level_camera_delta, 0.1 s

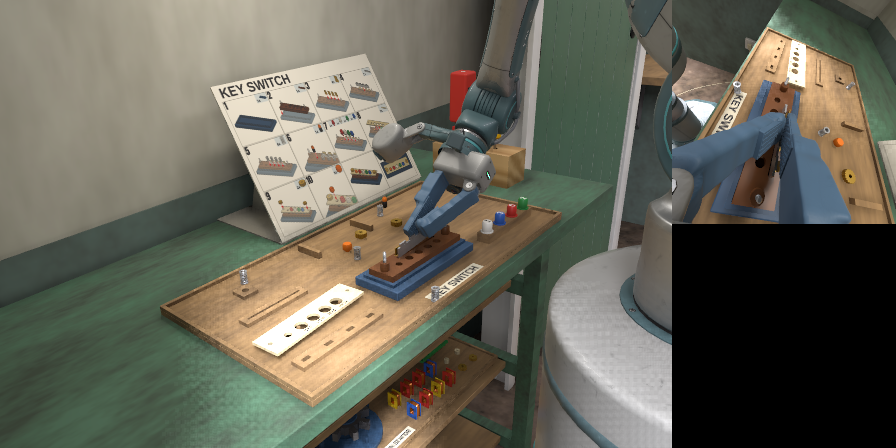R 99 374 818, -57 62 -54, -73 -7 68, 1. Camera 442, -2 40 92, 100 6 0

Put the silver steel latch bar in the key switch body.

R499502501501500500499
